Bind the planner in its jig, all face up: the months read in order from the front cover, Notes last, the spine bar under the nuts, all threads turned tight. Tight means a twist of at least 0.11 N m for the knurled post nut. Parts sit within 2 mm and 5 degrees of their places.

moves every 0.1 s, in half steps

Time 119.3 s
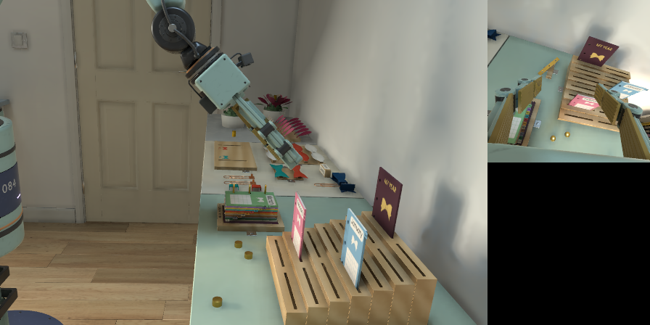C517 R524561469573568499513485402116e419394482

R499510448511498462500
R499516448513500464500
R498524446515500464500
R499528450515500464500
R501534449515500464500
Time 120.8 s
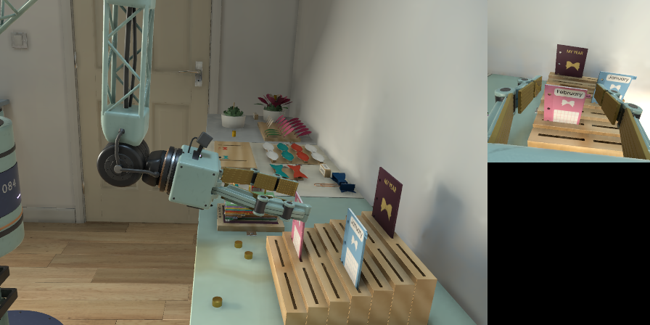C517 R529578448597521508508500400116e446442442

R500500500
hold
hold
hold
hold
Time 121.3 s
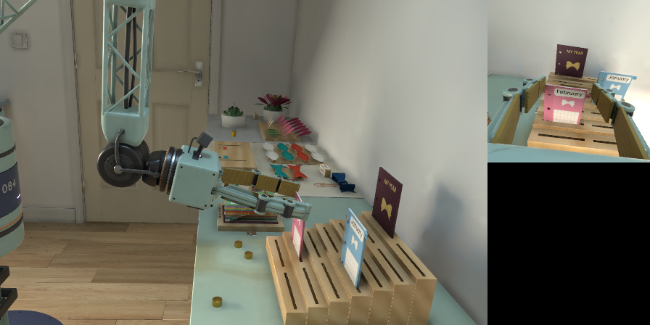C517 R529578448597521508508500400101e446442442

R500496500
R500468500
R500438502498500502500
R500434514496500513500
R500452528492500525500
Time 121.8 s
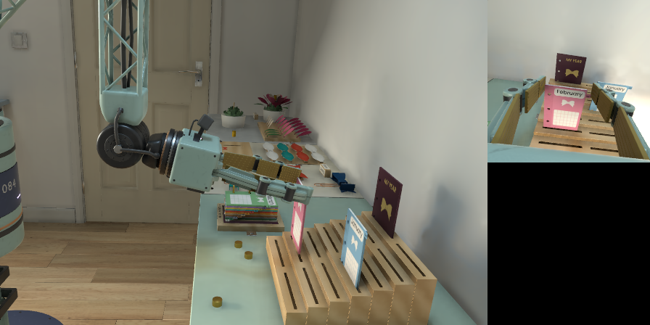C517 R529568449597523508509499400100e440431446

R499476538487500534500
R496492543485502538500
R496504545486502540500
R497506547486502540500
R497506547486502540500
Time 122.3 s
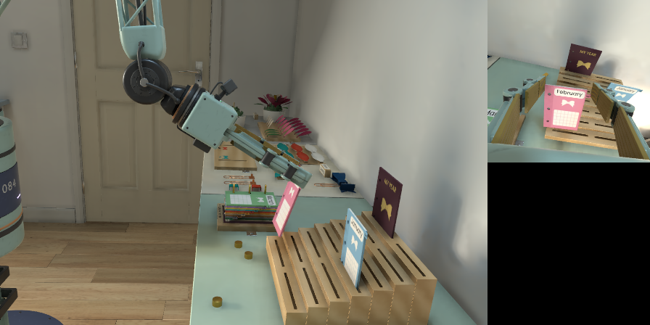C517 R529566460585552504510490401100e430408468

R497506549488502542500
R499506549490502542500
R497508551490502542500
R497510551492504540500
R497512551492504540500
